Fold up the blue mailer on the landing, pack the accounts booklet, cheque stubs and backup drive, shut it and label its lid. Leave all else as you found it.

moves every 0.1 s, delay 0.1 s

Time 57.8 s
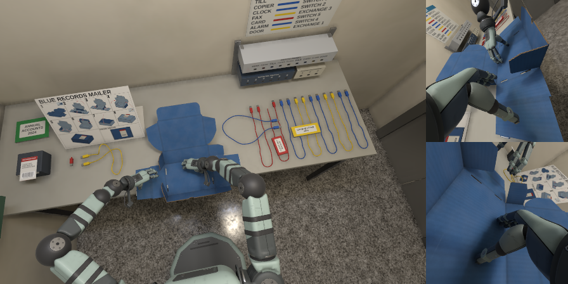C569 R475806330497600503404497527081t513492604i517588605m504585605r490590602e533708289 L424789310507600506421509439081t513510603i518411604m503411605r490410602e381701241

hold
hold
L488506489505499494500t500498501i500502501m500502500r500502500
L476511478509500488500t500495501i500506501m500506500r500506500
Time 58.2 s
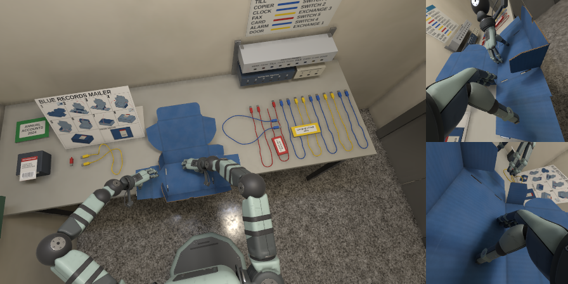C569 R475806330497600503404497527081t513492604i517588605m504585605r490590602e533708289 L424789310508599507421511439081t513510603i518411604m503411605r490410602e381702241

L470514473511500486500t500491501i500509501m500509500r500509500
L471514474511500486500t500489501i500510500m500511500r500510500
L473514475511500486500t500491500i500504500m500505500r500505500
L473514476511500486500i500504500m500505500r500504500
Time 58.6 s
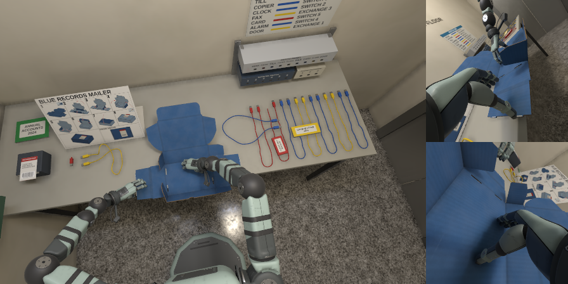C569 R475806330497600503404497527081t512492604i517588605m503585605r490590602e533708289 L411795299529593523427537443067t513501605i518422605m503421605r490421602e369713226

L472515476511500486500t500498501i500505501
L473515476511500487500t500508498i500501500m500501500r500501500
L478519480509499489500t500504499i500500499m500501500r500501500
L484523485508499491500i500499499
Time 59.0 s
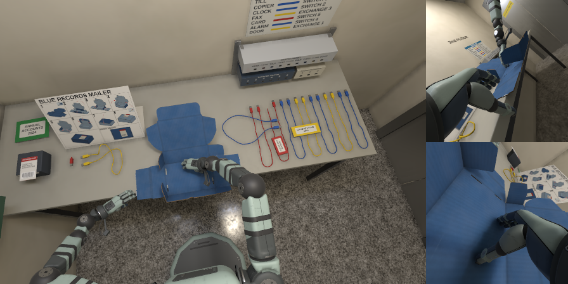C569 R475806330498600503404497527081t512492604i517588605m503586605r490590602e533708289 L399801289547580538437560451063t513500606i518425606m503424605r490423602e365727215

L491530490505500494500t500498499e512548510
L499541495502501497500t500497500
L514539500t500494501i500504501m500502500
L531520503t500498500i500500501m500500499
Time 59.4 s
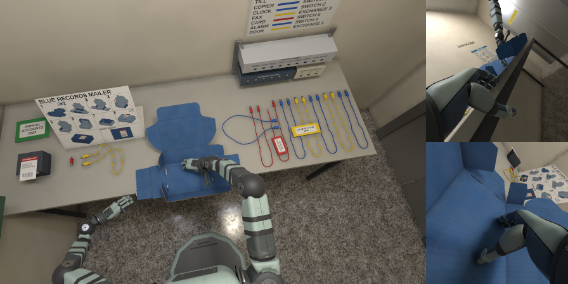C569 R475806330497600503404497527081t513492604i517588605m504585605r490590602e533708289 L397816286553573542442568455061t513499605i518425605m503424605r490424602e370747218

L535496507500500501500i500499500m500499500
L523477507499503502500m500499500
L512467507498505502500
L508463508498506502500m500499500
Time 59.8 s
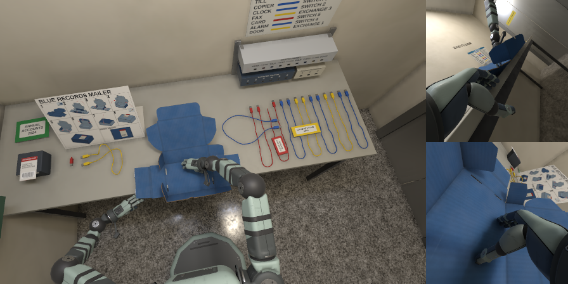C569 R475806330497600503404497527081t513492604i517588605m504585605r490590602e533708289 L408812289554574540440567456060t513497605i518425605m503425605r490424602e370744222

L509464511498508504500
L510466515497510506500
L511467519496511507500
L512468522495512507500
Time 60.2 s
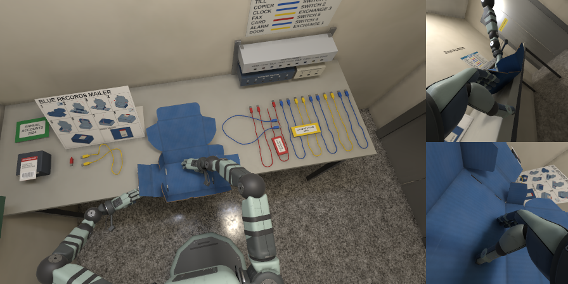C569 R475806330497600503404497527081t513492604i517588605m504585605r490590602e533708289 L412797293553579531430561462060t513497605i518424605m503425605r490424602e368728225

L514471524496513507500
L517475525497513507500
L521478525498512506500
L524480525498512505500
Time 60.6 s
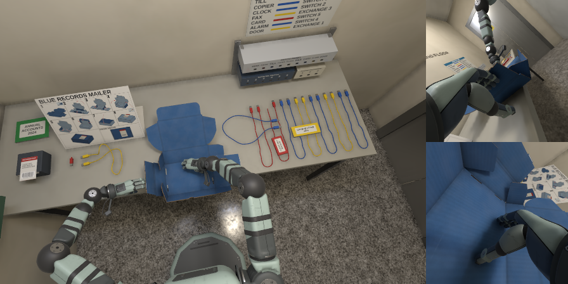C569 R475806330497600503404497527081t513492604i517588605m504585605r490590602e533708289 L418785303549586516418551474060t513497605i518424605m503425605r490424602e373717235

L527485522499511503500m500498500
L531491518500509501500
L534499513500506499500
L534508509500502498500
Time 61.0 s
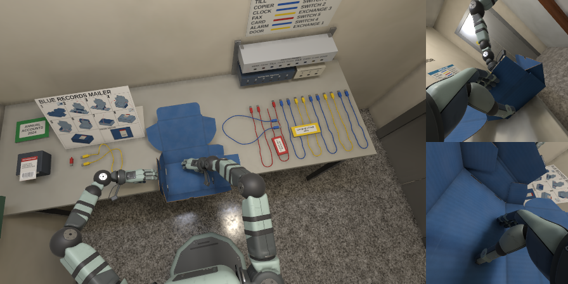C569 R475806330497600503404497527081t513492604i517588605m504585605r490590602e533707289 L430780311547588508413548487060t513497605i518424605m504424605r490424602e381715246

L520508505500500498500
L493496498500500501500
L471491493500498503500
L463497488500495502500
